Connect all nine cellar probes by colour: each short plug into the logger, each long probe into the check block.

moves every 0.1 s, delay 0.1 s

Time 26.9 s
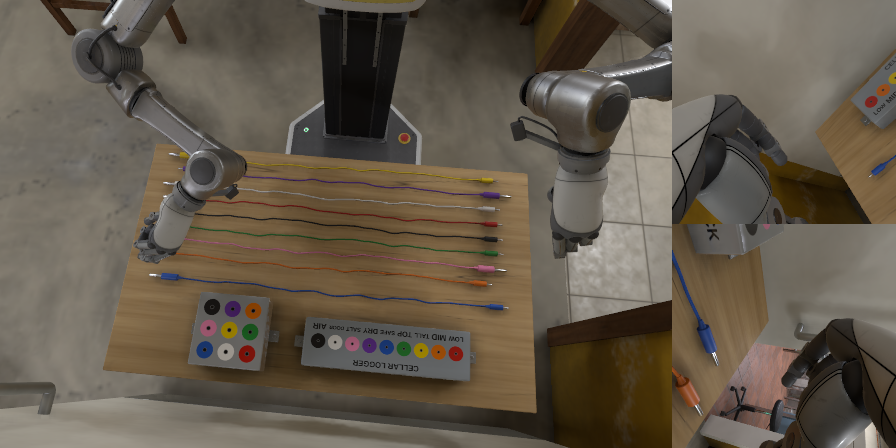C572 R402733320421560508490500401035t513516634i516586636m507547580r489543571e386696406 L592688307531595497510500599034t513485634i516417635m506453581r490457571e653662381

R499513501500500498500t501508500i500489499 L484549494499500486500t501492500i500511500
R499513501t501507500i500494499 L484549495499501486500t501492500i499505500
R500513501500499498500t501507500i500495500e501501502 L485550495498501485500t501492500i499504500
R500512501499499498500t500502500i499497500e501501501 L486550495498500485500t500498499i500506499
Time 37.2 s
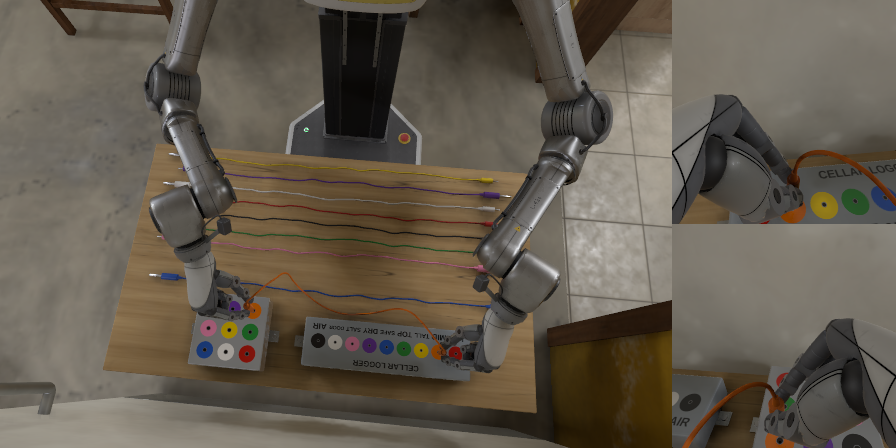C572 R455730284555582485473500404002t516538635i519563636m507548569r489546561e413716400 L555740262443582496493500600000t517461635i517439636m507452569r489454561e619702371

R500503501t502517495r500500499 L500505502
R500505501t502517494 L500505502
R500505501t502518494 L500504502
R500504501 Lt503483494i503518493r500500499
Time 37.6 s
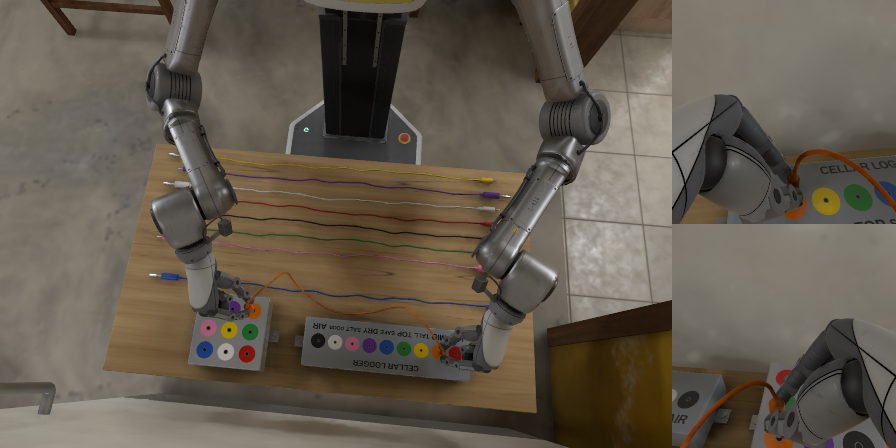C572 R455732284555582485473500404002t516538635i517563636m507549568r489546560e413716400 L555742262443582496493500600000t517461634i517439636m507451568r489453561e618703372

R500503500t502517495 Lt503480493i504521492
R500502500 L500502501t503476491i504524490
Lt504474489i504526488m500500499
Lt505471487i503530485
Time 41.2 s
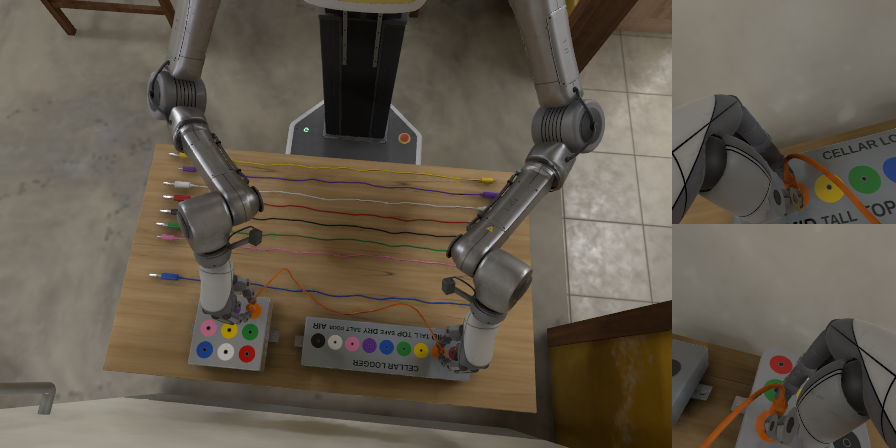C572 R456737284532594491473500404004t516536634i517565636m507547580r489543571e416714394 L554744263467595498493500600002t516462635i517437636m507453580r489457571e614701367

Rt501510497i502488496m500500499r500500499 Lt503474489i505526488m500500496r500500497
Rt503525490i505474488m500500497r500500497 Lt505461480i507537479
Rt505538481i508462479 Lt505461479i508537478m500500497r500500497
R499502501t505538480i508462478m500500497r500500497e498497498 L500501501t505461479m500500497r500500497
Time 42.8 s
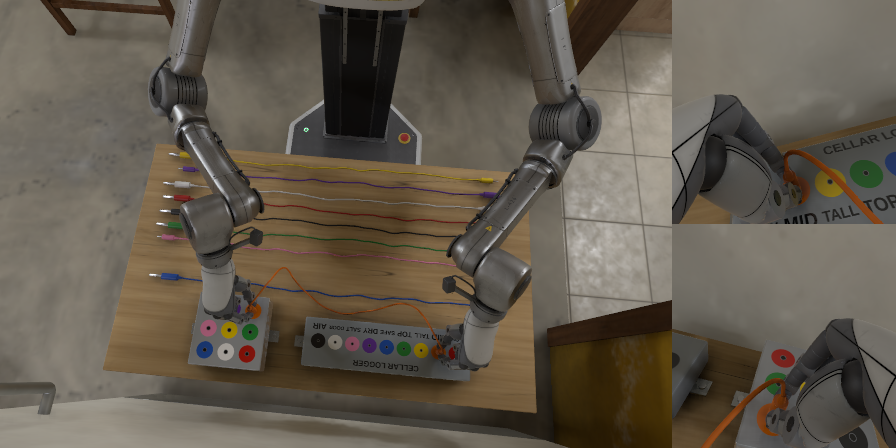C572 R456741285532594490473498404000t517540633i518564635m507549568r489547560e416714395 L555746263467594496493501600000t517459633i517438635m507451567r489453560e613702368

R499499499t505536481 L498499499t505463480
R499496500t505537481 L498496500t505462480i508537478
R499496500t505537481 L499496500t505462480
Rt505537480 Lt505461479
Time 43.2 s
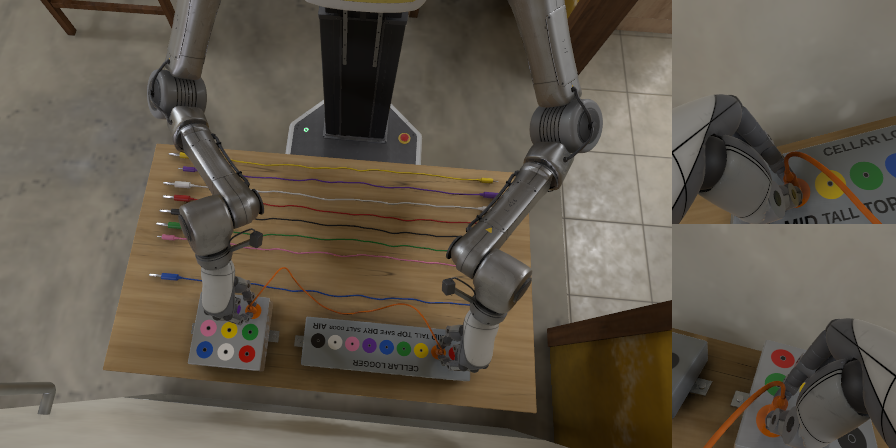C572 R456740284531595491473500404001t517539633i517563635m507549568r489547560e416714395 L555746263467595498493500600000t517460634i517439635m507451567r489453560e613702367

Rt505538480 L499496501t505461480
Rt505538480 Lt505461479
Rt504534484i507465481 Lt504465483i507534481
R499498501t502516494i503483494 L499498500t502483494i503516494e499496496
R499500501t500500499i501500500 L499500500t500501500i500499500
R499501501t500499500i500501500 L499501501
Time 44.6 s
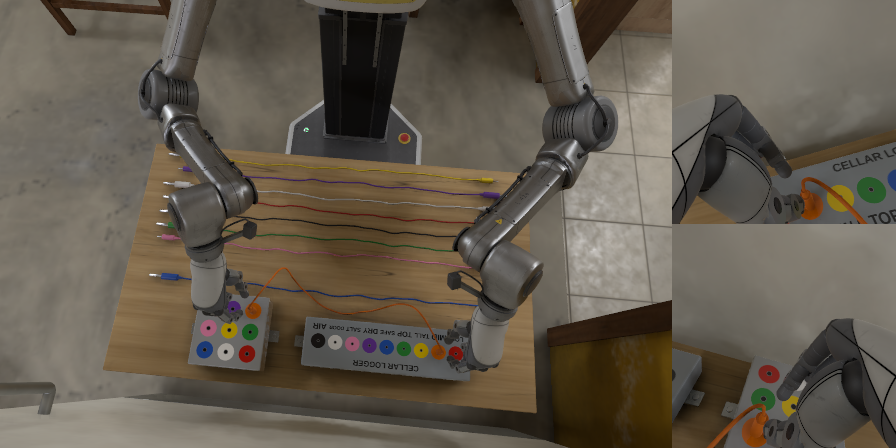C572 R453727286526596492473499404012t515531634i517570635m507548571r489545565e412709391 L557733263474596498494501600010t516468634i517431635m507452570r489455565e617695365

R475476525504497518500i500499500m500500505r500498504e477480497 L518478525500502482500m500499504r500502504
R474485530504498518500m500501504 L518488531501503482500m500500502r500501503
R474492533504498519500 L516495535501503482500m499500502e516490505
R475500535504497518500 L514501536501502482500m499500502
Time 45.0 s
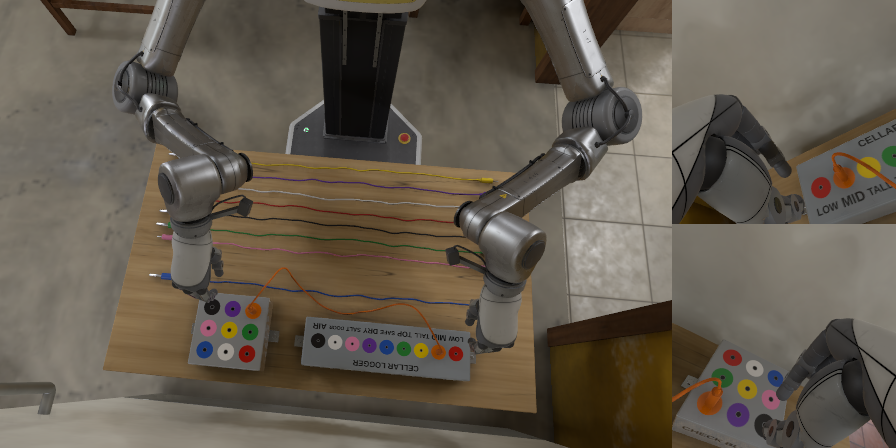C572 R442717295502600497477497403011t515531634i517570635m507547579r489543571e403702391 L565724273498600497497503600010t516468634i516431635m507453578r489457571e625689365

R475506535504497518500r500500501 L514505537501502482500
R475511535504498519500 L513508537501503481500m500500501
R476514534504498519500 L512510537501503481500
R477518533504498518500 L513513536501502482500
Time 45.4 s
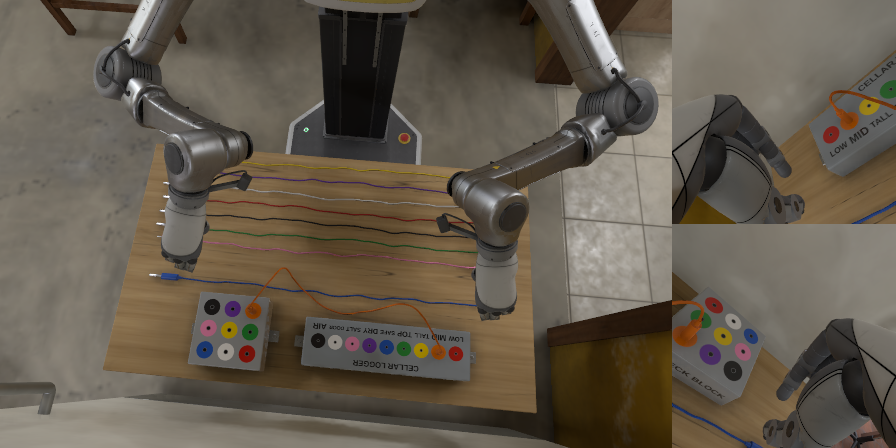C572 R431718310475597501481496402011t515531634i517570635m507547580r489543571e395700398 L572725288524597496502503600010t516468634i516431635m506453580r489457571e631688369

R477521532504498518500 L513515536501502482500
R478524531504498518500e486497519 L513517536501502481500e503503507
R479528529504497518500 L513518535501502481500
R482531526504497518500 L513520532500502482500
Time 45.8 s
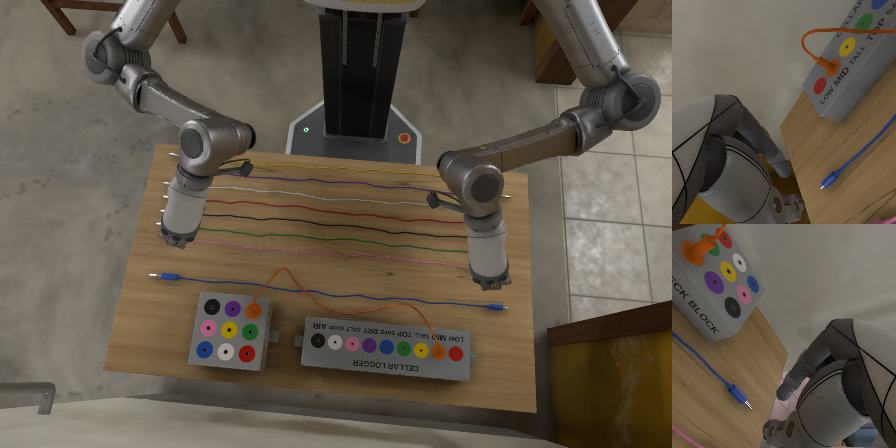C572 R420726323451587505485497401011t515531634i517570635m507547580r489543572e388700408 L579730302548587495505503600009t516468634i516431635m507453580r489456571e633690373

R483532523504498518500 L513524531501502482500
R486532519503499516500 L512527526501502483500
R489531515503499514500 L509527520500502484500
R493528510502499509500e502505504 L506525514500501489500e494509502
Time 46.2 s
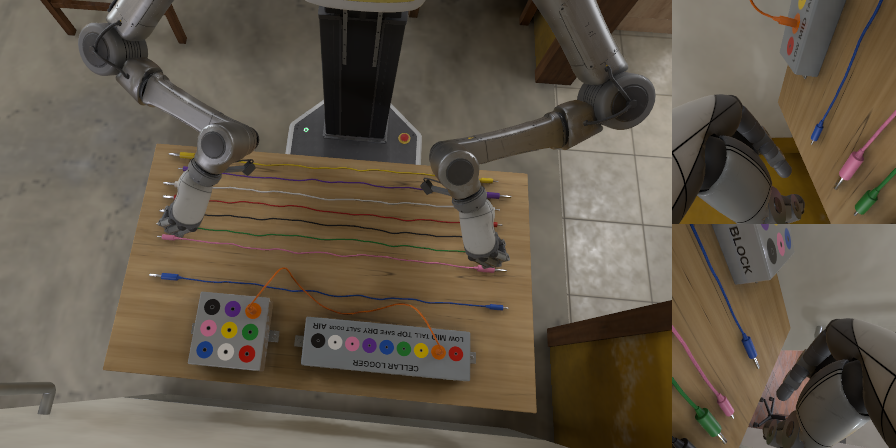C572 R412739333430572507489499401011t515531634i517570635m507547580r489543572e386701415 L585739314569572493509501600009t516468634i516431635m507453580r489456571e634694377

R496524506 L503522509
R498515503 L502514504
R500506502 L501506502
hold
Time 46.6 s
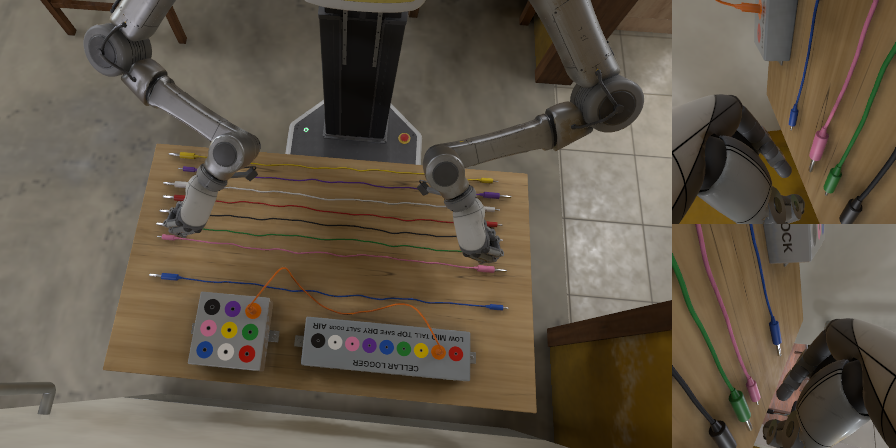C572 R410749336425565508490500401011t515531634i517570635m507547580r489543572e387703417 L587748318575565492510500599009t516468634i516431635m507453580r489457571e632697379

hold
R500509501500499505500t500501500 L499510501500500495500t500501500
R500520500501498509500 L499520500499501491500
R500523500501499508500t501508498i501493498m500500499r500500499 L498523500499501492500t500492498i501508498m500500499r500500499
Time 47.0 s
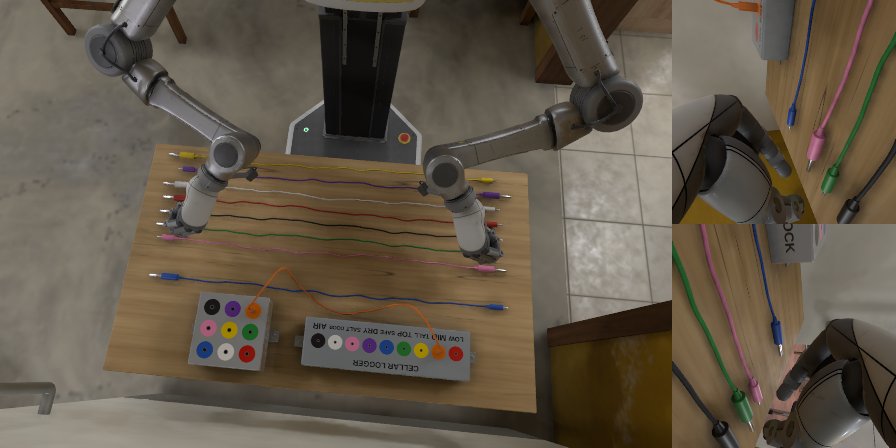C572 R410750336423564507490500400011t515531634i517570635m507547580r489543572e388704417 L587750318577563492510500599010t516468634i516431635m507453580r489456571e631698379

R499520500500500504500t500501500i499500500m500500501r501500500 L499520500t500500501i500501500m500499500r500500501
R500515501t500503500i500498500 L500514501500500499500t500499500i500502500r500500501
R500509502t500511497i501490497m500500498r500501498 L500509502t501488496i502512496m500500498r500500498
R500504501500499500500t500499500i500501500m499500500r499500500 Lt500500501i500499500m500500501r500500499
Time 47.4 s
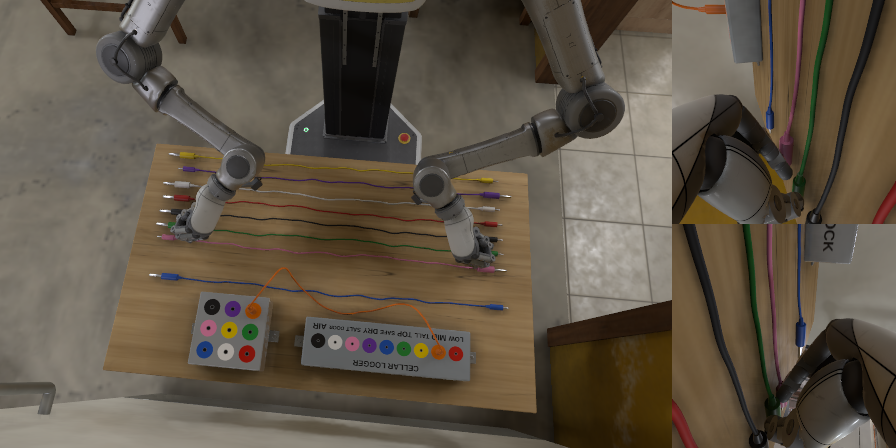C572 R409759336419557507491500400007t516535634i517568635m507547580r490543571e391708416 L587758318581557491511500599007t516466634i517434635m507453580r489457572e626702379

R500501501t499497501i499503501 Lt500495499i500503499m500501500
Rt499496501i499504502r500500501 Lt500491497i501508497m500500497r500500497
Rt500498501i500502501 Lt501490497
Rt500501500i500499500m500500499r500500499 Lt500493498i501505499r500500497
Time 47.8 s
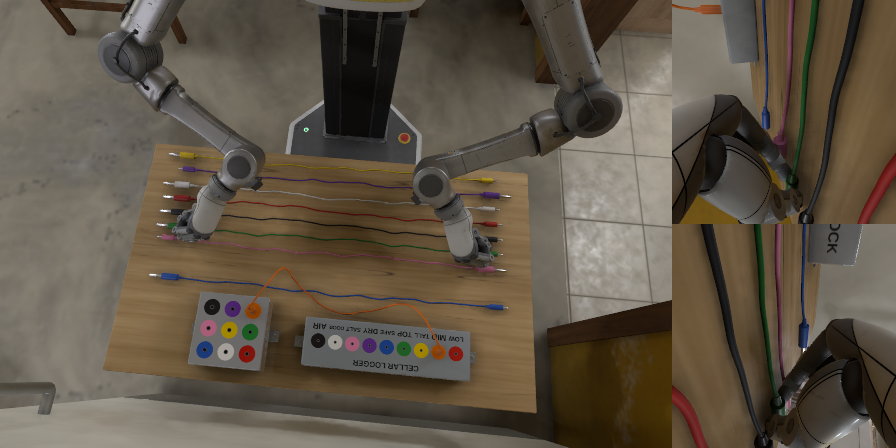C572 R409760336418557507492500400005t516536634i517567635m506547580r489543571e391708416 L587760318581557491511500599000t517462633i517438634m507453579r489457570e626703379

Rt500501500m500500498r500500498 Lt500495499m500500497r500500497
Lt500495498i501504499m500500497r500500497
Rm500500498 Lt500498500i500501500m500500497r500499497
Lt500499500i500499500m500500497r500499498
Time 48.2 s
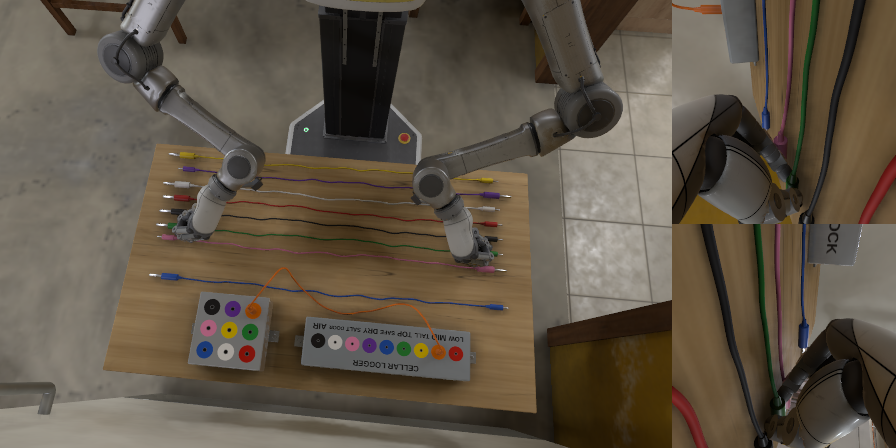C572 R409760336418557507492500400006t516535634i516567635m506547578r489544570e391708416 L587759318581557491511500599001t517462633i518438634m507453574r489456565e626703379

Rt500502500 Lt500499500r500499499
Rt501507498i501495498 Lt500494498i500504499m500500499
Rt501512497i502490497m500500497r500501497 Lt501489497i501509497m500500499r500499499
Rt501515495i502487496r500500497 Lt500491497i501508497m500499498r500499498
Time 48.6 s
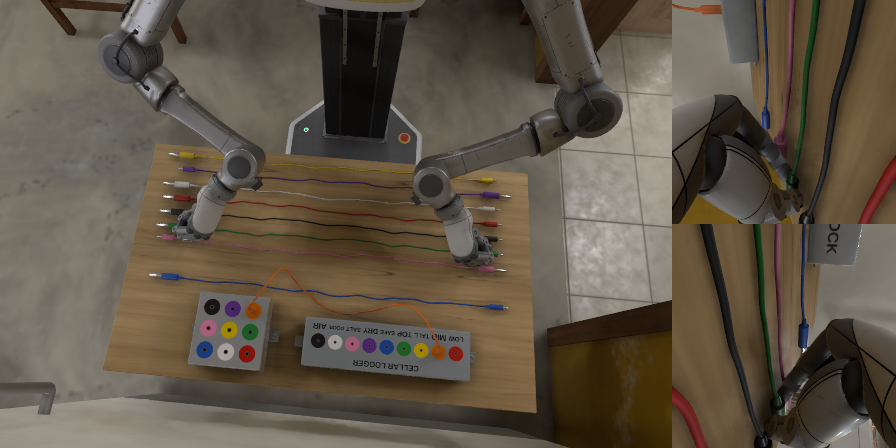C572 R409760336418557507492500400005t516535634i517566635m507547577r489544569e391708416 L587759318581558491511500599002t516462634i517437634m507452572r489455563e626703379

Rt501514496m500500497r500500497 Lt500491497i501509497m500499497
R502497500t501513496m500500497r500501497 L499496500t500491497r500499498e499497496
R504491500t501514496m500500497r500501497 L496490500t500490497e499495494
R507481498499501497500t501512496i502490497m500500497r500501497e497494494 L493481499500500504500t500490497m500500499
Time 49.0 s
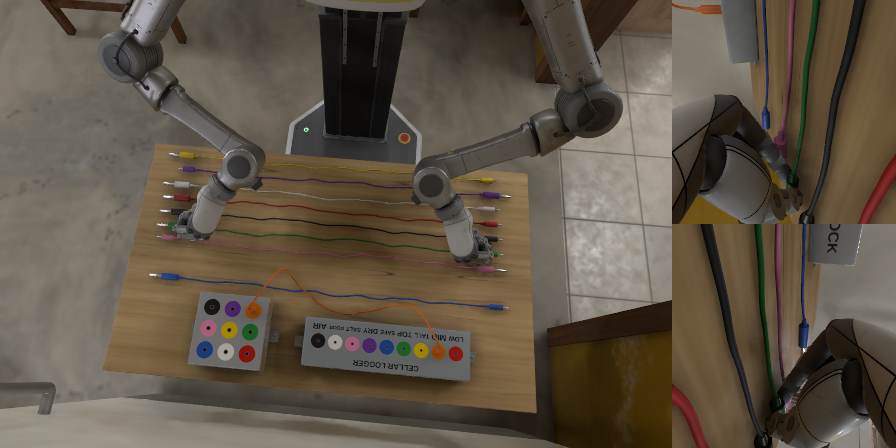C572 R410759336418557507492500400002t516538634i517564635m507548574r489544565e391708416 L587759318581558491511500599000t517461633i517438634m507451569r489454561e626702379

R509473497498501492500t500508498i501494498m500500497r500501497 L490474499500499509500t501490497i502510497
R511466495498501487500t500505499i500496499m500500497 L488469496500498513500t501490497
R512462492497502484500t500504499 L487466493500498516500t501489497
R513461489497502483500t500506498i500495498 L486464490500499517500t501489496i502511496
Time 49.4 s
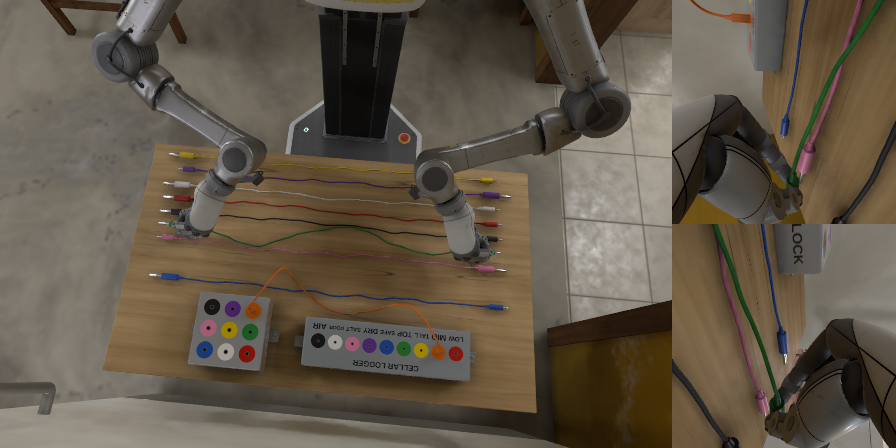C572 R413750334425566506491499400002t516538634i517564635m507548570r489546562e389705415 L583750317574566492510501600000t517461633i518438634m507451568r489454560e628700377

R513461487497502483500t500507498i501494498m500501500e496491490 L486465488500499517500t501488496i501511496e506488494
R513461485497502483500t500505499i501495499e497490487 L486466486500498518500t501488496e504488492
R512462484497502483500t500505499m500500501r500500501 L485468485500498518500t501489497e502490493
R513463482497501483500t500505499 L485470484499498517500t501489497e500492493
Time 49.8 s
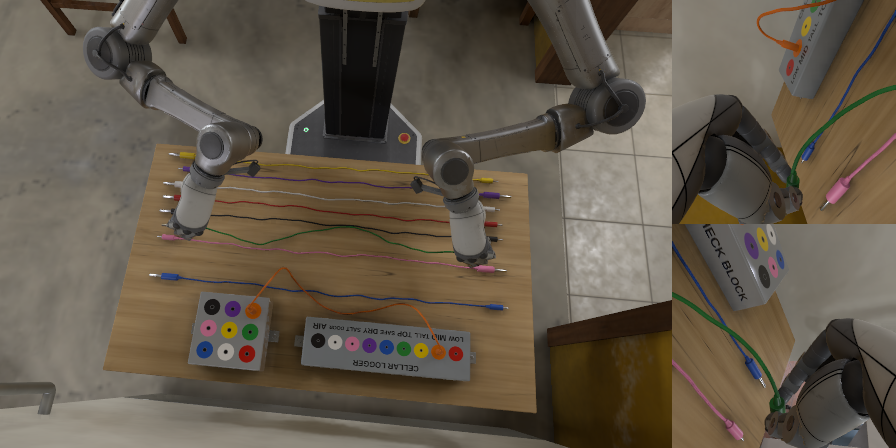C572 R420734328444583505487497401003t516538634i517565635m507548569r489546561e388701412 L576736312555583494507502600000t517461633i517438634m507451568r489454560e631695375

R513464481497501482500t500506498i500494498 L484470482499498517500t501489496
R514466480497502482500 L484472480500499518500t501488496i502512496
R514468478496502482500 L483474479500499518500t501488496
R515471476496502483500 L483477478499498518500t501488497
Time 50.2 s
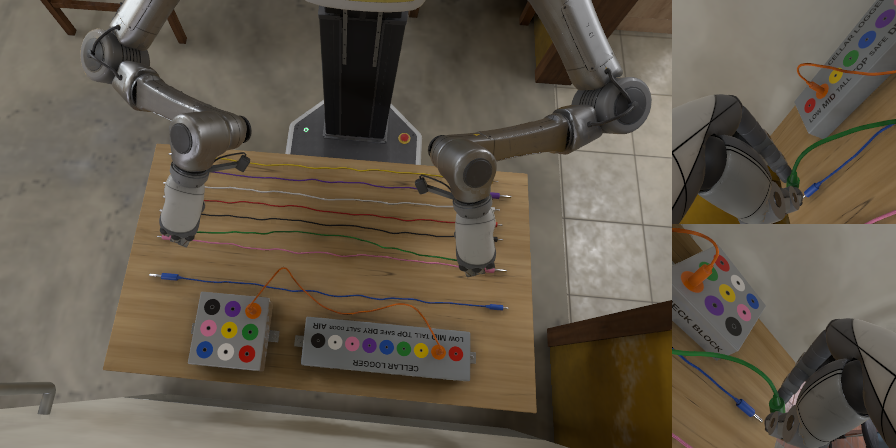C572 R426720319468595502484497401002t516538634i517565635m507548570r489546562e389699406 L568724304532595496504503600000t517461633i517438634m507452568r489454560e630692372

R515473475497502483500 L483479477499498518500t501488497
R517476473497501482500 L483481475500499518500t501488496
R517478472496501482500 L482484474500499518500t501488496
R518482471496502483500t500507498i501493498 L481487473499498518500t501488496
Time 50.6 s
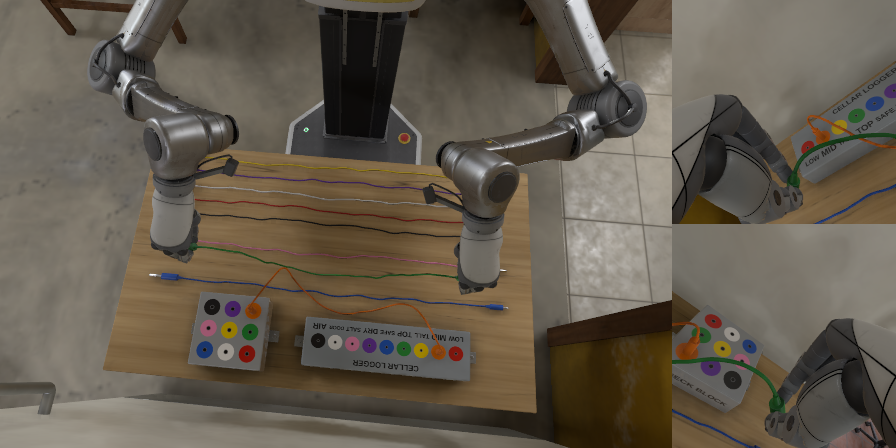C572 R434709308493600498481497402002t516538634i517565635m507548570r489546562e394699398 L559716294507600497501503600000t517461634i517438635m507452568r489454560e627691369

R518486470496502483500t500509498i501491498r500500499 L481490473499498517500t501488496
R519490468496502482500t501510497i502490497m500501499 L481494472499498517500t501488496e485504491
R519494467496502482500t501512496i502488496 L480498472499499518500t501488496
R519500467496502482500t501513496i502487495m500501498r500501499 L481503471499498518500t501488496
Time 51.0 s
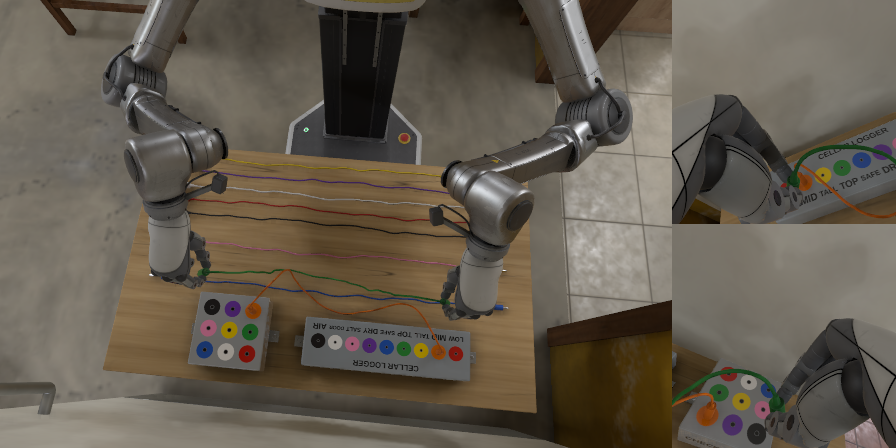C572 R442703294518598493478497403002t516538634i517564635m507548569r489546561e401700390 L550712282482598497497502600000t517461634i517438635m507452568r489454560e621693365

R519506468496502482500t501514495i502487495m500500499 L481509472499498518500t501489496
R517515471496502482500t501514496 L484517475499498518500t501489496
R514524474496502483500t501514496 L487525479499498518500t501488496
R510532482497502487500t501514496 L491532486499498514500t501488496
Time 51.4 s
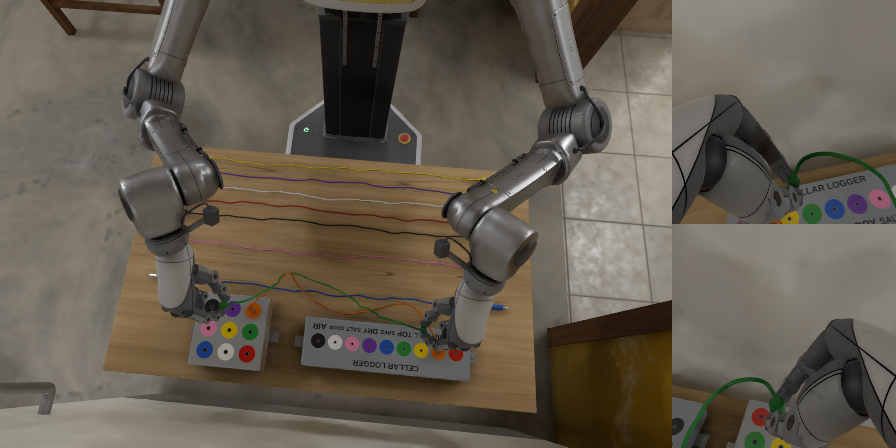C572 R451705280543589488475499403002t517538634i517564635m507549568r489547561e410703385 L541715269457590497495501600000t517461634i517439635m507452568r489454560e614698364

R506535490498502492500t501514496 L495535493499499510500t501488496
R503534496498501496500t501514496 L497533497t501488496
R502531499t501514495 L499530500499499502500t501488496
R500525501t501513496i502488496 L499524501t501488496
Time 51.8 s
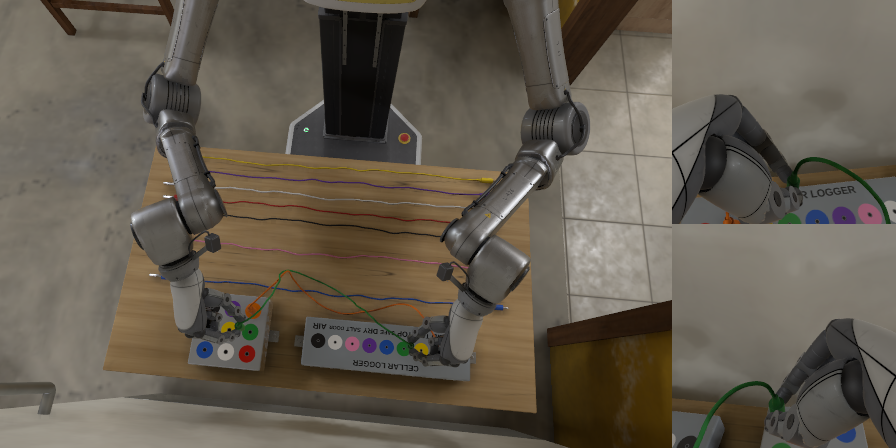C572 R455719273555582485473500404002t516538634i517564635m507549568r489547561e416709388 L537728265443582497493500600000t517461634i517439635m507452568r489454560e609705368

R500520501t500508497i501492497 L500520502t501488496
R500511501t500505498i501494498 L500512501t501488496
Rt500506498m500500501r500499501 L500504501t501487496
Rt500506499i501495499m500499502 Lt501487496
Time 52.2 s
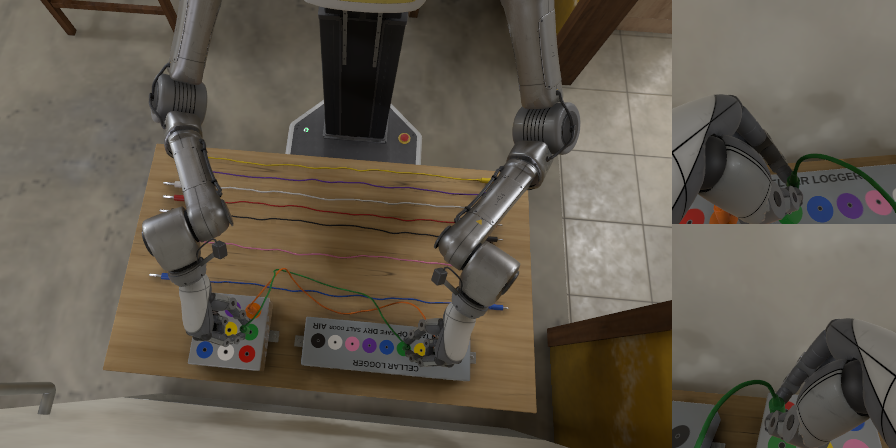C572 R455728273555582484473500404003t516537634i517564635m507549568r489547561e418712390 L537737264443582496493500600000t517461634i517439635m507452568r489454560e607708370

Rt500507499 Lt501487496
Lt501487496
Lt501487496
R500500501t500507497i500491497m500500501r500500501 L500500501t502484494i503515494
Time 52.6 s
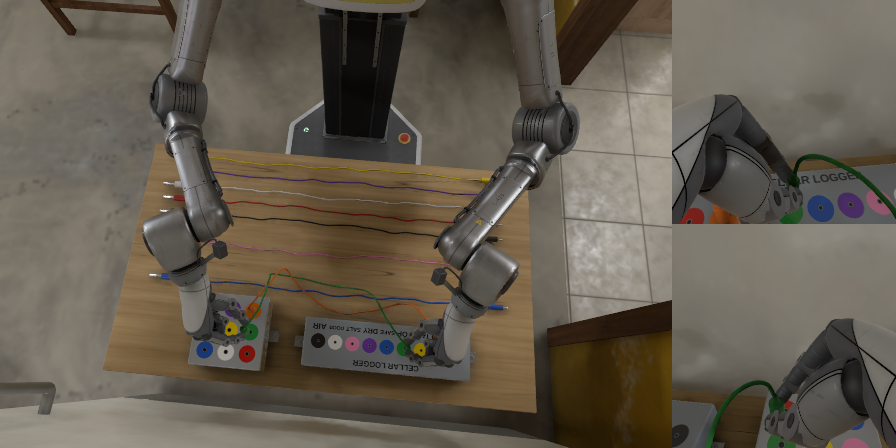C572 R455728273555582484473500404002t516538635i517565635m507548570r489546561e418712390 L537737264443582496493500600000t517461634i517438635m507452568r489454560e607708370

R499504501t501512496i502487496 L501503501t503474489i505524489m500500501
R499508501t501513495i502486495m500501499r500500499 L502507501t503471487i505527487
R499506501t501514495m500501498 L502509501t503472487m500499500
R500502501t501514495 L501508501t503472487m500500499
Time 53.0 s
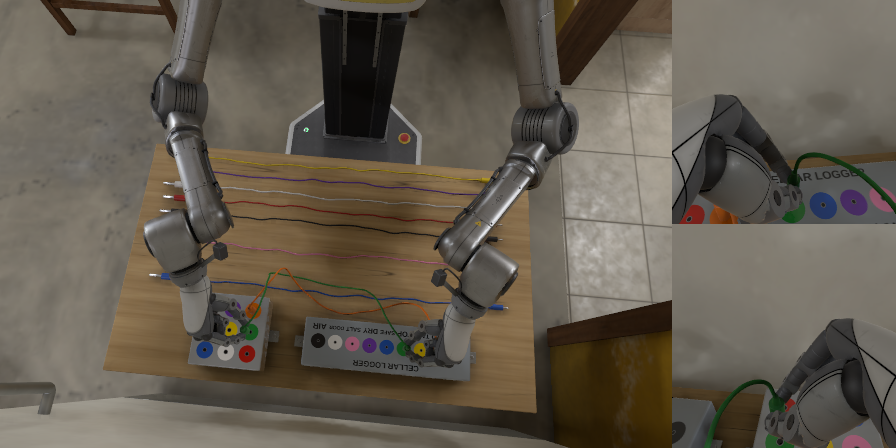C572 R454730273555582484473500404002t517538634i517564635m507548570r489546561e419713391 L537739264443582496493500600000t517460633i517439635m507452568r489454560e606709371

R500502501t501513496r500501499 L500506501t503472488i505527487
R500505501t501513496m500500499 L500505501t503472488
R500506501t501513496 L500504502t503472488i505528487
R500504501t501514496 L500503502t503472487
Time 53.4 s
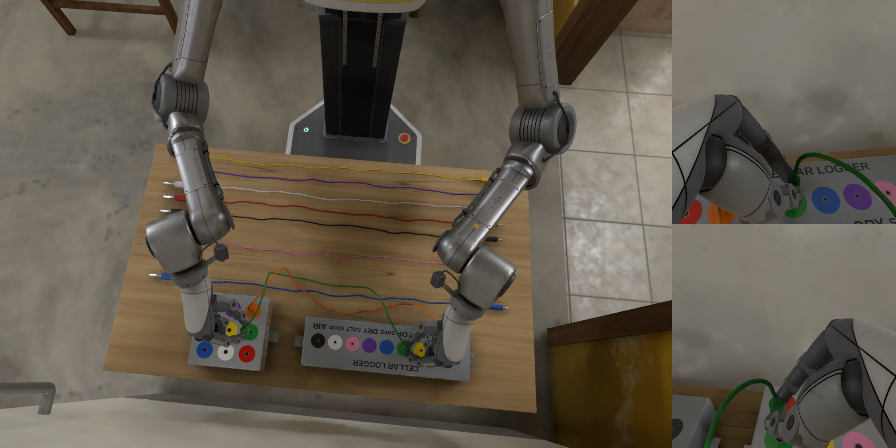C572 R454732273555582484473500404002t517538634i517564635m507549568r489547560e419713391 L538742264443582496493500600000t517459633i518439635m507452567r489454560e606709371

R501503501t501514496 Lt503472487
R501503501t501514496 L500499501t503471487i505529486
Rt501514496 Lt503471487
Rt501514495 Lt503471487
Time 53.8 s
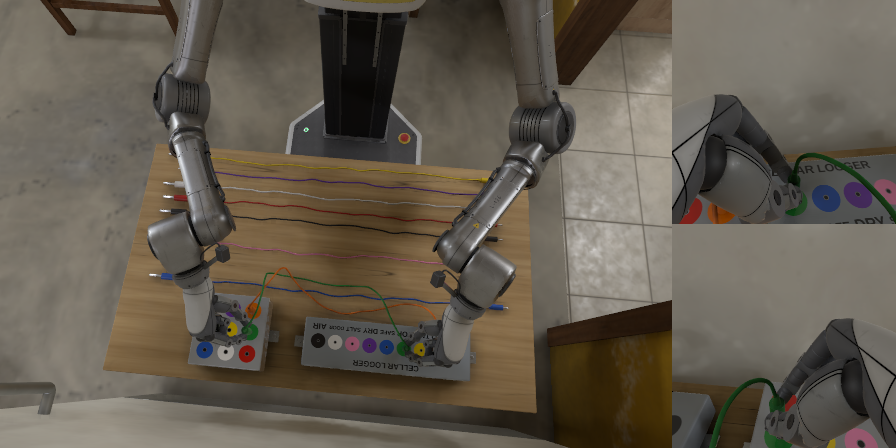C572 R454734273555582484473500404002t516538634i517564635m507549568r489547560e419714392 L538742264443582496493500600000t517460634i518439635m507452567r489454560e606710371

Rt501514495 Lt503471487
Rt500514495 Lt503471487
R500499502t500513496 Lt503471487
R499503502t500513496 L500502502t503471487
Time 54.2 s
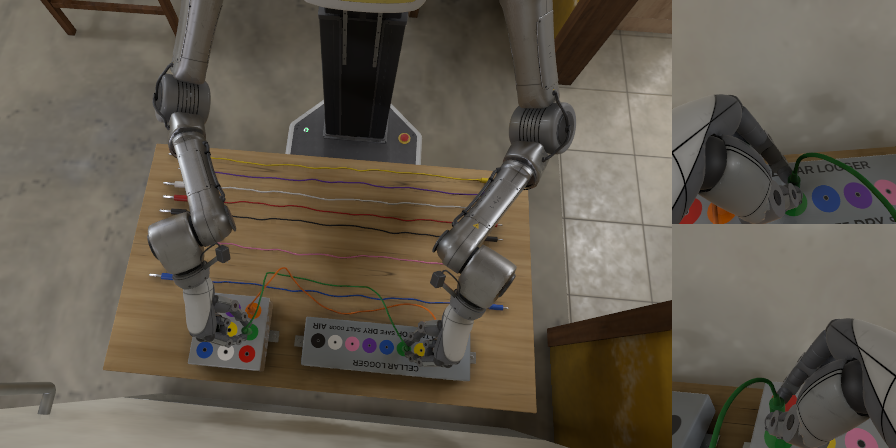C572 R454734273555582484473500404002t517538634i517564635m507549568r489547560e419714392 L538742264443582496493500600000t517460634i518439635m507452567r489454560e606710371

R499507502t500513496 L500504502t503471487
R499509502t500514496 L500506502t503471487
R499510502t501515495i503485495 L500507502t503471487
R500509502t501518493i503482493 Lt503471487
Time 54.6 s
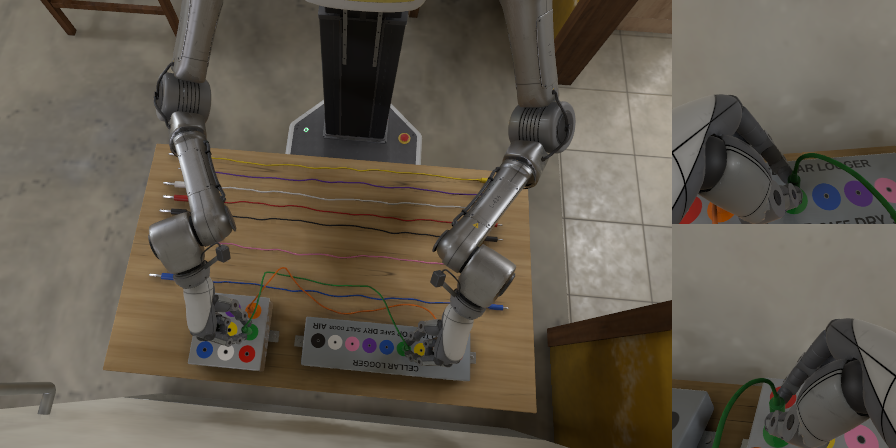C572 R454736274555582484473499404002t516538634i517564635m507549568r489547560e420714392 L538744265443582495493501600000t517460634i518439635m507452567r489454560e605710372

R500505501t501521492i503479492 Lt503471487
Rt502524491i504476490 Lt503471487
Rt502526489i505474488 Lt503471487
R500503501501500500500t502521492i504479491 L499503501t503471487
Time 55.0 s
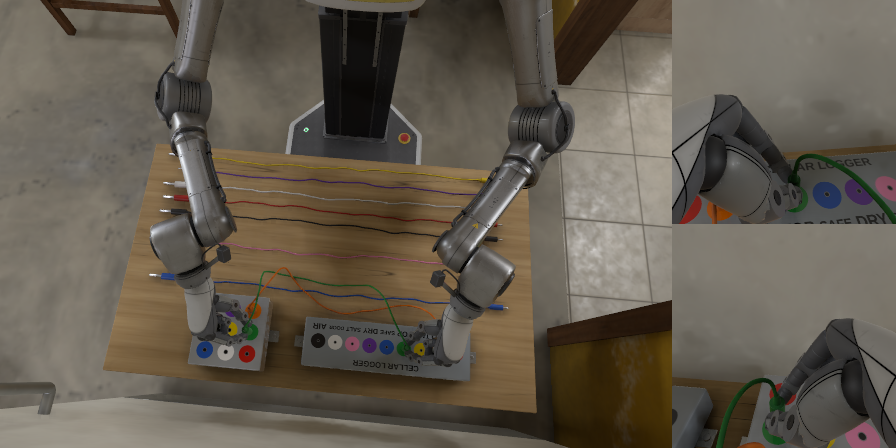C572 R454737274555582484473499404001t517539634i517563635m507549568r489547560e420715393 L538744265442582495493501600000t517460634i518439635m507452567r489454560e605710372

R500501501t500507498i501493498 L499500501t502479492i503521491m500500502r500501502
R500499501501500501500t500499500i500501500 L499497501501500498500t500494498i501506497m500501507r500501506
R502498500502500508500 L497497501501500492500t499504500i499496500m499501511r500504508
R503497500504500515500i500501500e501490486 L495497501502500485500t499505500i499494500r500503508e493489485
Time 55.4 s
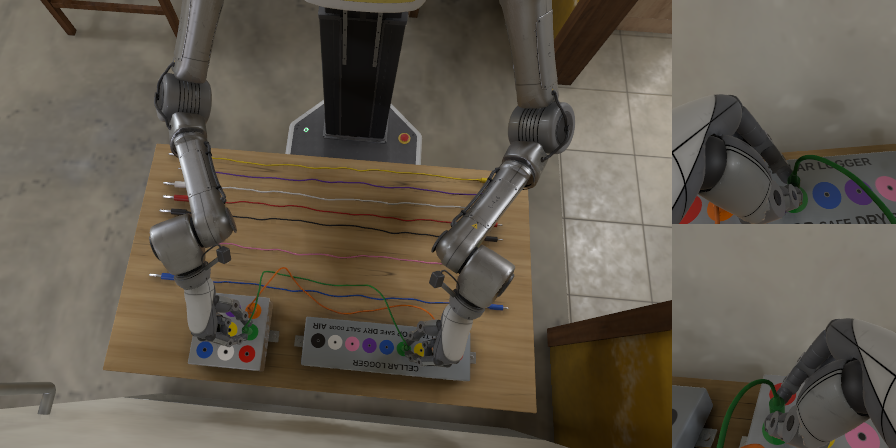C572 R454737274554583485473500404004t516537634i517565635m507549568r489547560e420714392 L538744265444583496492500600000t517461634i517438635m507453572r489455564e605710372

R505497500505500518500t500499500 L494498501502500482500t499505501i499495501m500500505r500501506
R505497500505500517500i499502500 L495498501501500482500m500500502r500499503
R504498501503500511500t500498500 L496499502501501488500t500501500m500500502
R501498501 Li500501500
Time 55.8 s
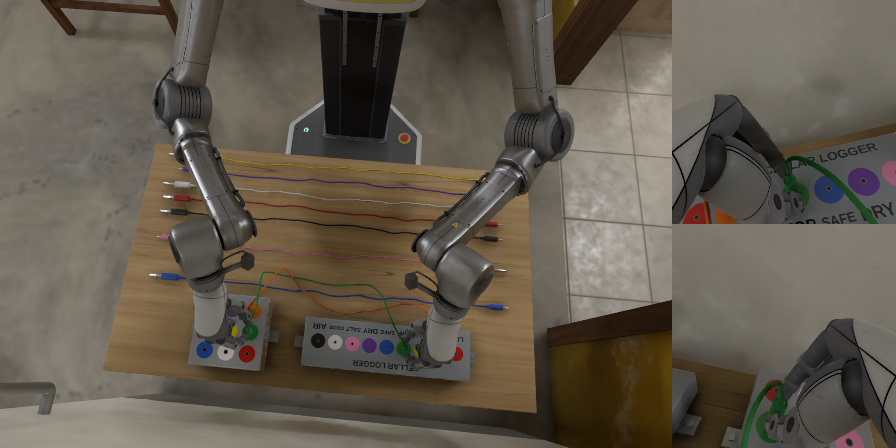C572 R455737273533594491473500404006t516536634i517567635m507549568r489547560e421711387 L536744265466594497493500600008t516466635i516432636m507453579r489457572e602706366

Ri500499500m500500502r500499502
Rt500499500i500499500r500498505
Rt500499500i500501500m500499507r500499506
Ri500501500m500499504r500499506
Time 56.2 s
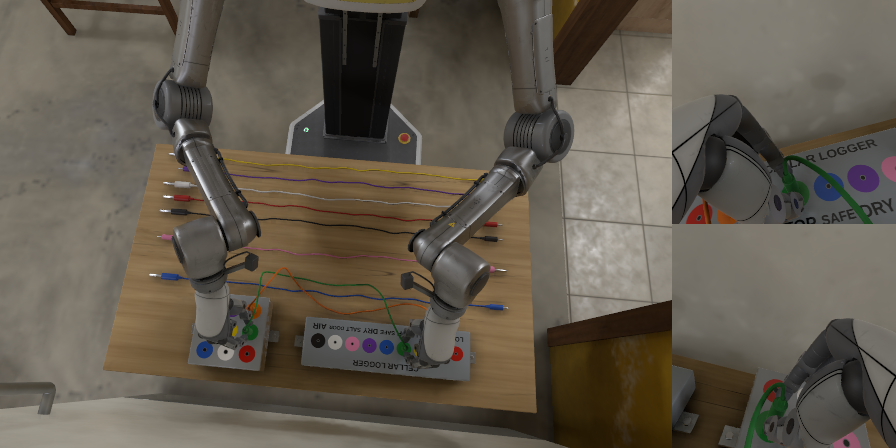C572 R455737273531595491473500404007t516534634i517567635m507548569r489545564e421710386 L536744265468595498493500600007t516466634i517433636m507453580r489456572e601706365

Rt500502500i500499500m499499510r500498507 Lt500499500i500503500
R500499502t501505500i500496500 L500500501t501496500i501506500
Li501506500
Rt501504500i501496500 L500499501t501496501
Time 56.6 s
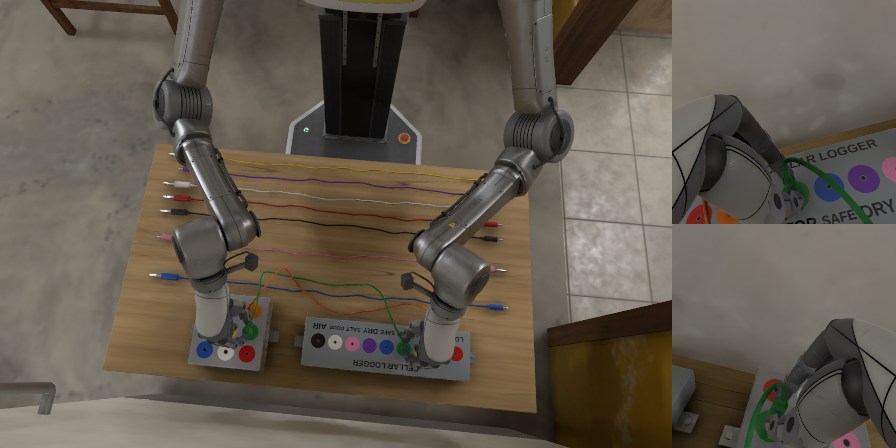C572 R455737274531595491473500404004t516537634i517566635m506547580r489543571e421710386 L536744265468595498493500600003t516464634i517437636m507453580r489456572e601706365

Rt500506498i501493498r500500499 Lt500495498i501508497
Rt502522491i504478491m500500497r500500497 Lt502479492i504523490m500500497r500500497
Rt504535483i506466482 Lt504466483i507536481
Rt505538480i507463479m500500496r500500497 Lt505461480i508539477m500500496r500500497
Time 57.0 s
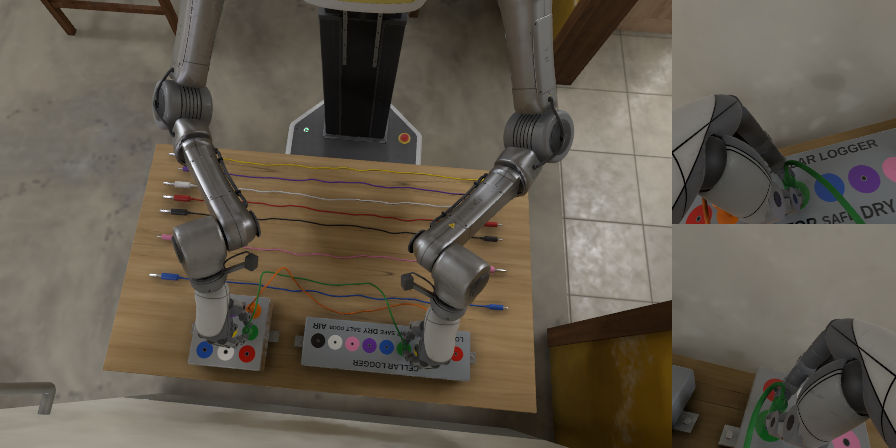C572 R455737273531595491473500404000t517539634i518564635m506547579r489543570e421710386 L536744265468595498493500600000t517462634i517439635m507453579r489456570e601706365

R500499501t505538480i507463479m500500497r500500497 L500499502t505462480m500500497r500500497
R500503502t505538480m500500497r500500497 L501502501t505462480m500500497r500500497
R500508502t505537480m500500497r500500497 L501506501t505463480m500500497r500500497
R499513503t505537480m500500497r500501497 L501510501t505463481m500500497r500499497
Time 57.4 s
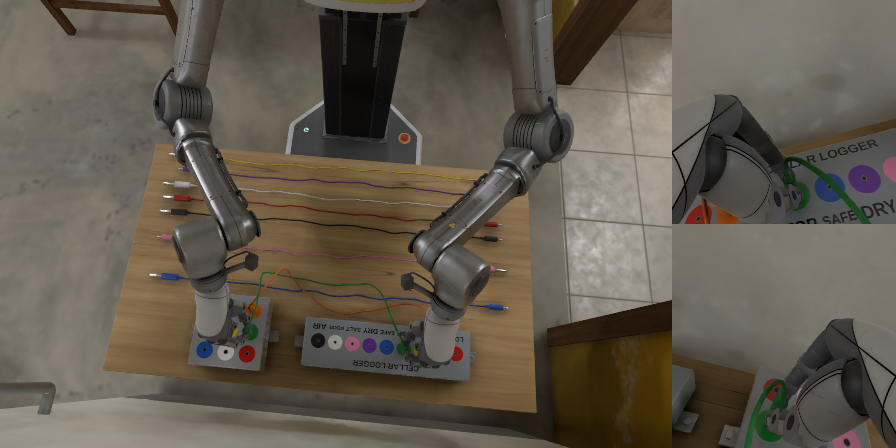C572 R455737274532594491473500404000t517540633i517564635m506547575r489543566e421710386 L536744265467594498493500600000t517460633i518439635m507453575r489456566e601706365

R499517503t505537481m500500497r500501497 L501513501t504463481m500500497r500499497
R500520502t505536481m500500497r500501497 L500515502t504464481m500500497r500499497
R500522501t505537481m500500497 L500517502t505464481m500500497r500499497
Rt505537480m500500497r500501498 Lt505463480i508540476m500500497
